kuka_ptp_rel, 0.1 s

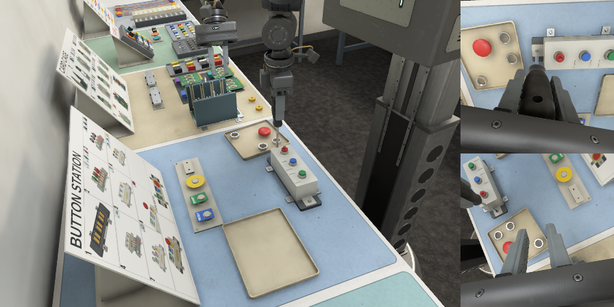R joints 91 59 -97 133 -51 -5 91, 432 -206 237, 19 52 -83, 94 -34 0, 24. L joints 109 -17 -120 113 -51 4 -164, 342 -44 165, 0 0 -100, 35 94 0, 33. Torso joints 859. Base. Camera 717 589 617, -27 -73 -62, -91 40 -8

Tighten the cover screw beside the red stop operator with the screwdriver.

L: PTP_REL {A1 -0.85, A2 0.50, A3 0.95, A4 -0.11, A5 -1.45, A6 -0.19, A7 10.75}
L: GRIP(0.4)
